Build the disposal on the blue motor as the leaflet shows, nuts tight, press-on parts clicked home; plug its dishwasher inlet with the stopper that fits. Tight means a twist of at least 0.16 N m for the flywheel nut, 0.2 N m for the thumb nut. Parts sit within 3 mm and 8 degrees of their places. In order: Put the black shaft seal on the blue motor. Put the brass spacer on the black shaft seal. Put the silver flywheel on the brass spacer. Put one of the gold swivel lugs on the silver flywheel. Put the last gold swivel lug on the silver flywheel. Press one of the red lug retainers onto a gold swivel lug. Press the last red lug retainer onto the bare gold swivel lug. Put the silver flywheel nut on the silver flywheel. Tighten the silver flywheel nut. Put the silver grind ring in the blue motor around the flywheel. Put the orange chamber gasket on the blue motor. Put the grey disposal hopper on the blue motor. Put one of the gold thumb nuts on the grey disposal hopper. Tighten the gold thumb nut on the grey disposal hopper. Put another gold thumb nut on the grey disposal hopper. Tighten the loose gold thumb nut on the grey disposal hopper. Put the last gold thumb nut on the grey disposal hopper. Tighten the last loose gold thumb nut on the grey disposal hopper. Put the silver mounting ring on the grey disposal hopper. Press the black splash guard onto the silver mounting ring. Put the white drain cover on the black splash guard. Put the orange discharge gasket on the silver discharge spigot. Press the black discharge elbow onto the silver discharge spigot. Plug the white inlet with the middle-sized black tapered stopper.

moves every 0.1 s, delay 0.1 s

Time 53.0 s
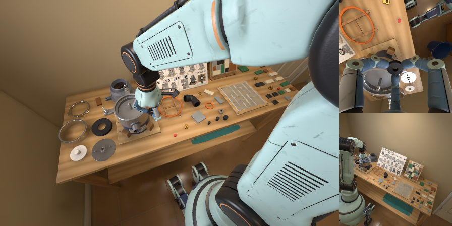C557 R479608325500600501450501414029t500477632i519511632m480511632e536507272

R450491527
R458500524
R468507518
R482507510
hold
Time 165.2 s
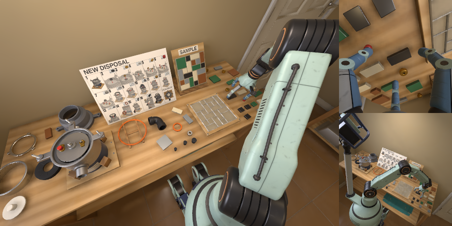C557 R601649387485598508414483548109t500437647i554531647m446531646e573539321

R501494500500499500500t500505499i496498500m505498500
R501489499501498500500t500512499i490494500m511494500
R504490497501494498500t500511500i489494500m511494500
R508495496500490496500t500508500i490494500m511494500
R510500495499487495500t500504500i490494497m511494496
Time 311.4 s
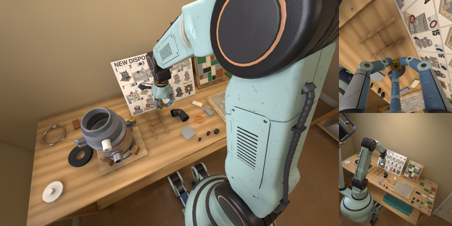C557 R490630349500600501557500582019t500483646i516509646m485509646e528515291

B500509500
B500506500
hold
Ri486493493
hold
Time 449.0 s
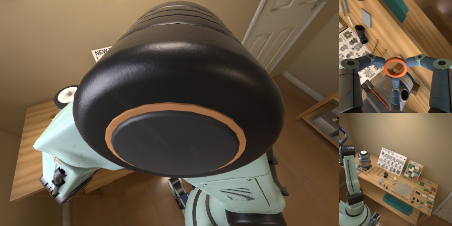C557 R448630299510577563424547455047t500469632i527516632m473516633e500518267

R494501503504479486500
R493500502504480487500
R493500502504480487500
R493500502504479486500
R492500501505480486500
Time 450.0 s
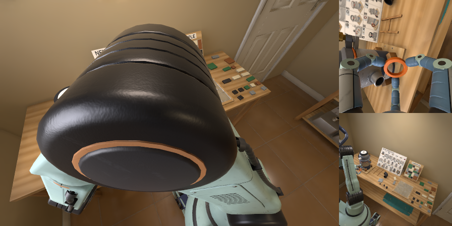C557 R439630301493564577504577436047t500469632i527516632m473516633e495521265

R491500499507482486500
R491499499508482486500
R491499498508482485500
R492499497508482485500
R491500497508483486500
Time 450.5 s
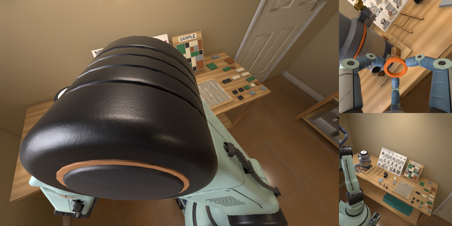C557 R434629301482557581545577455047t500469632i527516632m473516633e493522264

R491500497508483486500
R491500496509483485500
R491499496510483486500
R490499496511484486500
R490499496511485485500
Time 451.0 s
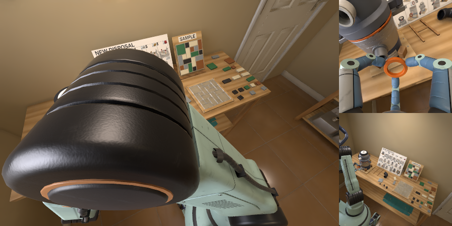C557 R429629299471549582574566487047t500469632i527516632m473516633e490524262

R490500497511485486500
R490502503509488489500
R490505508506492492500
R494504507503496496500
R498501502
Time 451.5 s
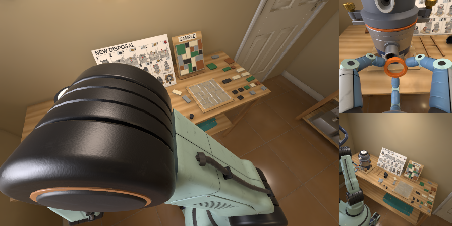C557 R423629299462543582587546516047t500469632i527516632m473516633e486527262

hold
hold
R496501504499503498500
R491501507498505496500
R489501508498506496500
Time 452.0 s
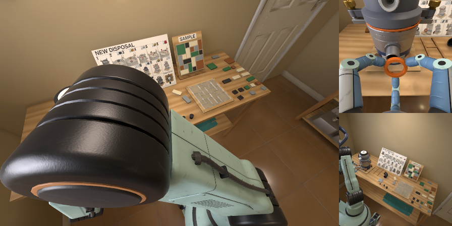C557 R422630300464543583588545516047t500469632i527516632m473516633e486528263

R491501508498506496500
R494501507
R496501506
R498502505500500500500
R498502504
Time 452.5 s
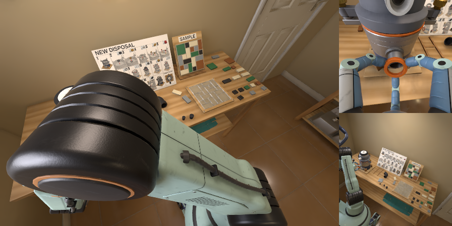C557 R418630304472547584591540508047t500469632i527516632m473516633e484530264

R499504502
R499505501502500501500
R499504501506500503500
R499503501509500504500
R500503502512500505500
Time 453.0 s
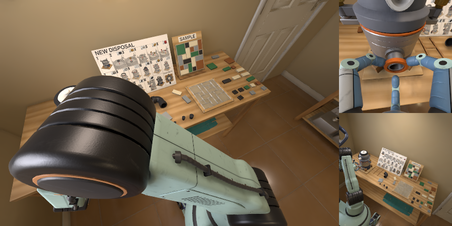C557 R417632306472543586590542509048t500468632i529516632m473516633e481533264

R499503502513500506500
R499503501513500506500
R499503501513500506500
R499503502513500505500i497500500
R499503502512500505500
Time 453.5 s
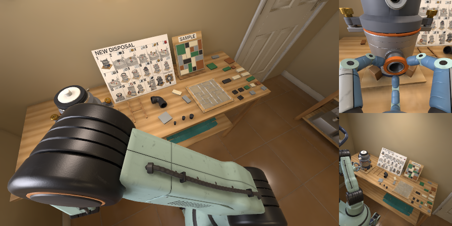C557 R417632307469520593586548519049t500468633i530516633m473516633e473542262

R499502502509500504500
R499501502505500502500
R500501502502500501500
R500501501i495500499m501499499
hold
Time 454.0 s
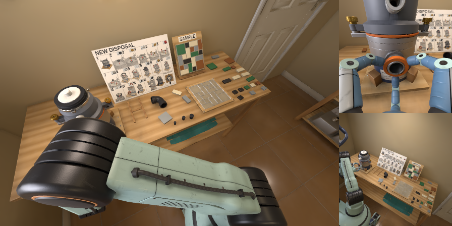C557 R417632307468506595583550525049t500468633i530516633m473516633e468549262

hold
R500500500i496499499
hold
hold
hold
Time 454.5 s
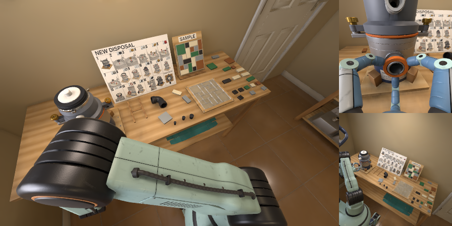C557 R417631307468506595583550525048t500468633i529517633m474515632e468549261

R500500500
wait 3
Rt500501500i498499500
R499501501t500501500i499500500
R499502501t500499502i501501502m499501501
Rt500496504i503502504m497502503
Rt500492509i504503507m494503508
Rt500494506i504502507m494504507
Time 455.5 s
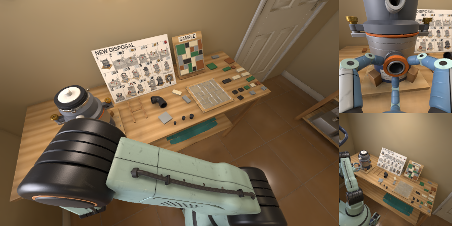C557 R417632307468506595583550525053t500465636i531519636m472516634e468549261

Ri502501504m496503506
Rt500499501m498501502
Rt500501500i499499500
Rt500502499
Rt500501499
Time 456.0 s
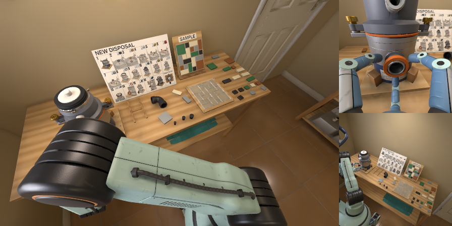C557 R417632308468506595583550525062t500461641i534520641m467519641e468549262

hold
hold
hold
R501500498
R503500495501499500500
R504500492502497501500
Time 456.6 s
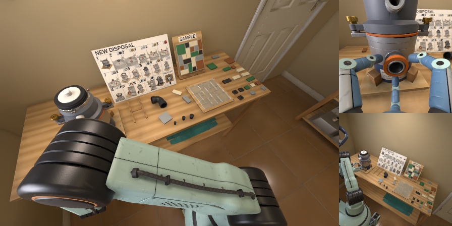C557 R417632307468505595583550525061t500462640i534520641m467519641e468549261

R507500487503493501500
R508500485504492502500
R505500490503495502500
hold
R500500500
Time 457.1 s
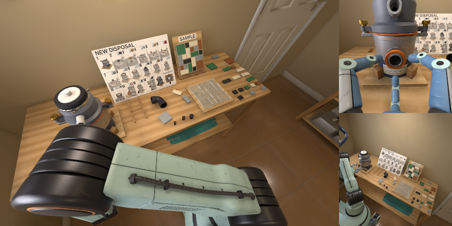C557 R419632301459500591579550536061t500462640i534520641m467519641e468549259

hold
Rt500502499i494497492m506497492
R500499501t500510493i490494491m510495492
R499499502t500509496i496498499m504498499
R499499502500499499500t500511495i490494498m510494498
R499498502t500500498i499499498m501499498
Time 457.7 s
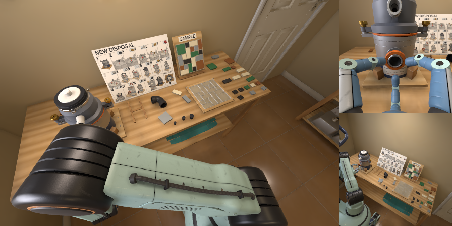C557 R419631302459500591579550536045t500470636i527516636m473516636e468549259

R499498503t500501497i500500496m500500496
R499499503t500495498i501501498m499501498
R498500504t500499499
R498500504t500501500
hold
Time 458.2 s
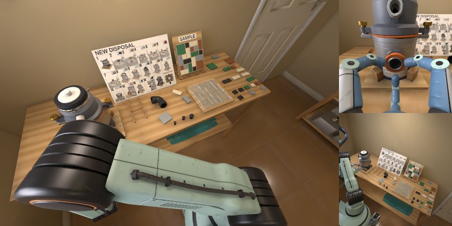C557 R419631304458500591579550536041t500470632i524514633m476514632e468549261

Rt500499500i497498499m502499499
R499500500t500501500i500499500m500500501
hold
Rm499500501
R500500502i501501500
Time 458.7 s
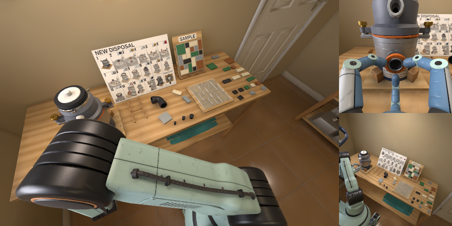C557 R418631304458500591579550536039t500472633i523513632m476514633e468549261

R499500504
R498500505
R497500505
R498500504
R498500504
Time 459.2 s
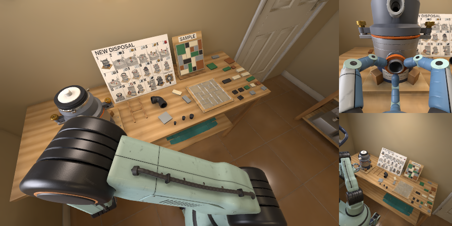C557 R417631306458500591579550536039t500472633i524514632m476514633e468549262

R498500505
R498500505
R498500504500499501500
R498500504
R498500505
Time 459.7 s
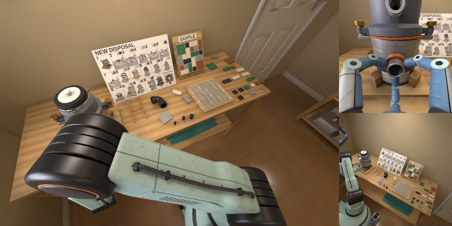C557 R416631308457500591578550537039t500472633i524514632m476514633e468549264

R498500504
R498500502
R500500500
hold
hold
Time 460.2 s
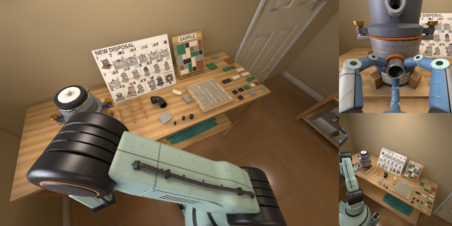C557 R416631309457500590578550537039t500472633i524514632m476514633e468549265

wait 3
R504500490
R509500480500501500500m500501500
R511500475
R510500477
R506500486
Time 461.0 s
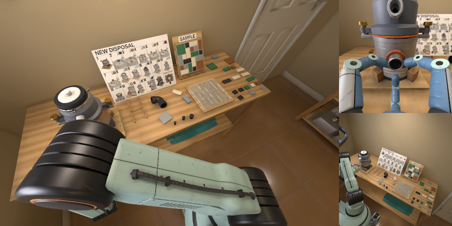C557 R419631302458500591579550536040t500472633i524514632m476514633e468549260

Rm500499500
hold
hold
R516495512495507505500
R532490525491514510500
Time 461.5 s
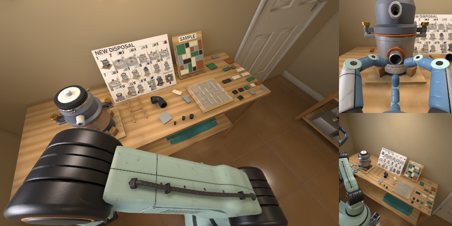C557 R421631299459500591579551535039t500472633i524514632m476513633e468548257

R539487531491517513500
R539487530492518514500
R538488529494519515500
R538490528496519515500
R538492527496519516500
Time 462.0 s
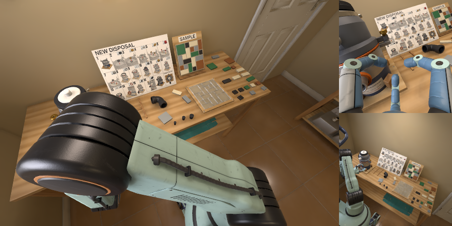C557 R442624315488508599568573502039t500472633i524514632m476513633e476539265

R537494525497519517500
R536496523497520517500
R535498521498521516500
R534498520500520516500
R534499518501520517500
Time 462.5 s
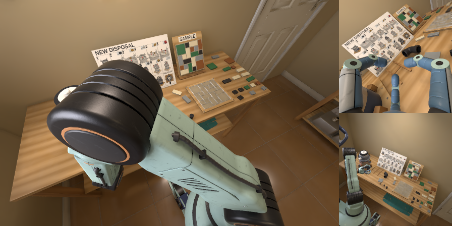C557 R463622328520514597539589479039t500472633i524514632m476513633e482534273

R534500516501520517500
R533501515502520516500
R532501513503521516500
R532502512504521516500
R532503510505521516500
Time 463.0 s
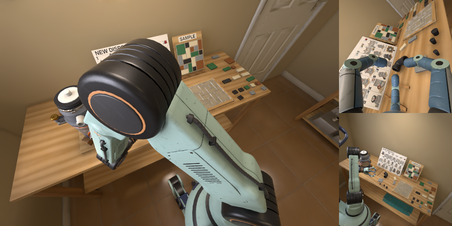C557 R482623336549522585501597475039t500472633i524514632m476513633e488531281

R531503509506521515500
R529502508507521515500
R529503507508522515500
R528504506509522515500
R527504505509522514500
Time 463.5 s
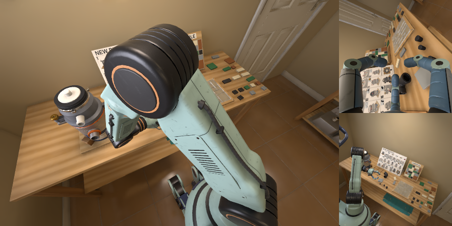C557 R499625340571530564466594494039t500472633i524514632m476513633e494530288

R526504504510522513500
R525505504510522513500
R524505503511523513500
R523505502512522511500
R522505502512523511500
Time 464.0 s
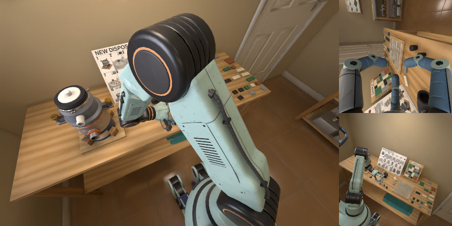C557 R513628341584539538449580530039t500472633i524514632m476513633e500529295

R520505502512523511500
R520506502513524510500
R520506502514524509500
R518506502514525509500
R516505502514525508500
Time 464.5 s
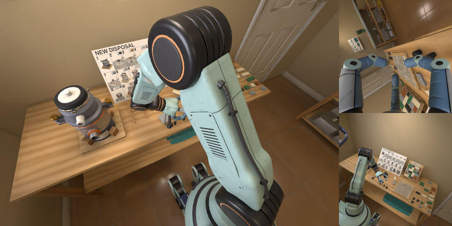C557 R524631341586550511458558569039t500472633i524514632m476513633e506529301

R516505502514525507500
R515506503515525507500
R515506504515526506500
R514505505515526505500
R513505505515527505500
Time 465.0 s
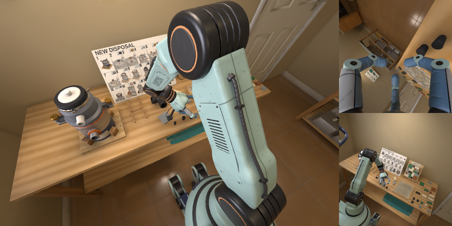C557 R533635342578561486492531595039t500472633i524514632m476513633e514529306

R512505506515527505500
R512504507514527504500
R511504508514528503500
R511504509514528502500
R511503510514529502500
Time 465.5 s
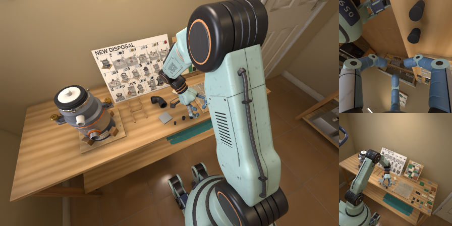C557 R538637345561572468541506591039t500472633i524514632m476513633e522529310

R511502511514529502500
R511502513514530502500
R511501514513530501500
R511500515513530501500
R512499516513530501500
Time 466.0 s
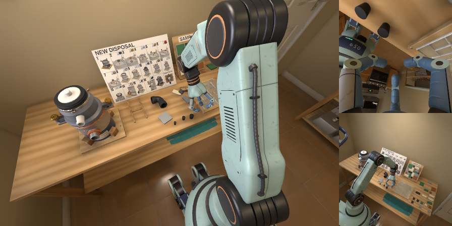C557 R544639351538583460583488554039t500472633i524514632m476513633e531529313

R513499518512531501500
R514498519512532501500
R515497520512532501500
R515495521511531501500
R517493521510532501500
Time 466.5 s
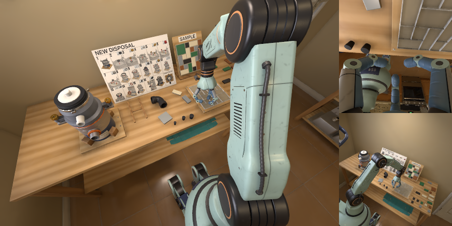C557 R550638362513593465599484495039t500472633i524514632m476513633e540528314

R518492522510533501500
R520492523510533502500
R521491524509534503500
R520491523507531503500
R512494514504519502500
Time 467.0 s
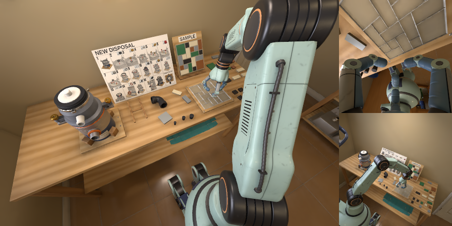C557 R560634375492598480576493436039t500472633i524514632m476513633e549528315

hold
hold
hold
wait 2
B500501500
B502504500
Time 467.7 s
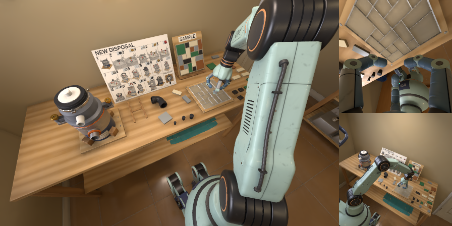C557 R561633377489598483569495428039t500472633i524514632m476513633e551528315

B504508500
B506512500
B508517500
B510521499
B512524499
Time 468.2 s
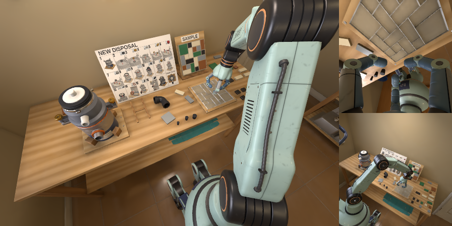C557 R561633377489598483569495428039t500472633i524514632m476513633e551528315

B513527499
B514530500
B516533500
B517534499
B518536499
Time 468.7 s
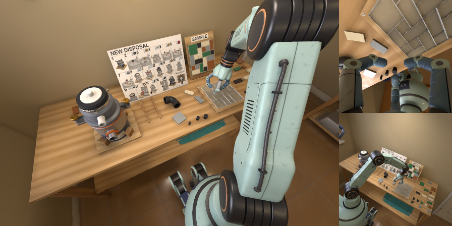C557 R561633377489598483569495428039t500472633i524514632m476513633e551528315

B518537499
B518538499
B518539499
B519539500
B518537500
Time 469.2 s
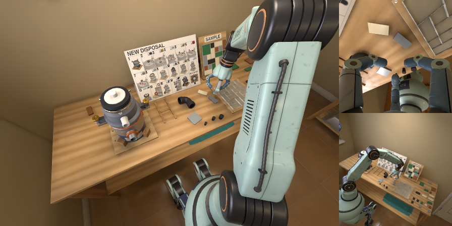C557 R561633377489598483569495428039t500472633i524514632m476513633e551528315

B517535499
B516533499
B516532499
B515530499
B513527499
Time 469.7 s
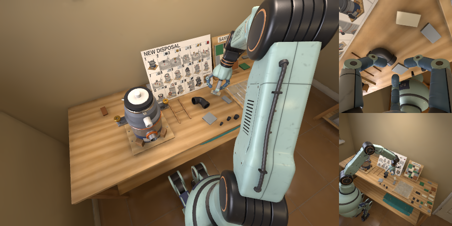C557 R561633377489598483569495428039t500472633i524514632m476513633e551528315

B511523500
B509519500
B507515500
B505511500
B504508500
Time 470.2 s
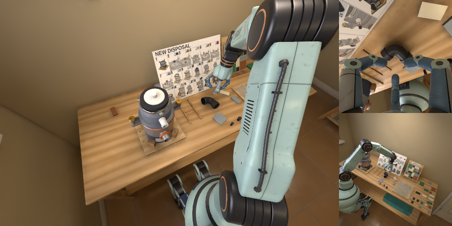C557 R562633377489598483569495428039t500472633i524514632m476513633e552528315

hold
hold
hold
hold
hold
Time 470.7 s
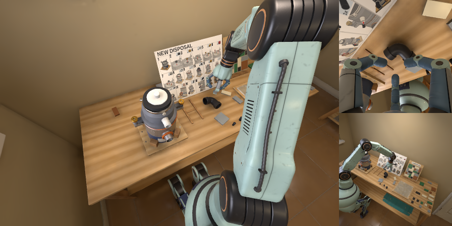C557 R561633377489598483569495428039t500472633i524514632m476513633e551528315

R496501500
R493502500
R494502500
hold
R499500500
